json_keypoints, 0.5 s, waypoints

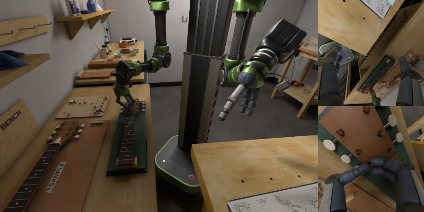R 390 -227 48, -3 19 -98, -15 97 19, 2, tips 0 -11 129, 12 8 131, -12 9 131. L 441 323 273, 27 -9 -96, 91 -31 29, 126, tips 0 75 145, 12 -74 147, -12 -74 147. Base. Camera 880 360 557, -67 -49 -56, -58 81 -2
{"right": {"points": [393.3, -249.8, 165.7, 391.7, -237.8, 45.8, 388.4, -216.2, 50.1], "thumb": [0.0, -10.9, 129.0], "index": [11.5, 8.3, 130.7], "middle": [-11.5, 8.6, 130.7]}, "left": {"points": [408.0, 334.8, 388.3, 507.1, 301.2, 294.5, 374.5, 345.8, 252.3], "thumb": [0.0, 75.2, 145.4], "index": [11.5, -74.1, 146.5], "middle": [-11.5, -74.1, 146.5]}, "base": [0.0, 0.0, 0.000]}

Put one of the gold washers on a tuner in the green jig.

{"right": {"points": [393.1, -249.8, 165.5, 391.8, -239.8, 45.2, 387.8, -214.2, 50.2], "thumb": [0.0, -13.4, 129.1], "index": [11.5, 10.8, 130.7], "middle": [-11.5, 11.1, 130.8]}, "left": {"points": [407.9, 334.8, 388.3, 507.0, 301.2, 294.5, 374.4, 345.8, 252.3]}}
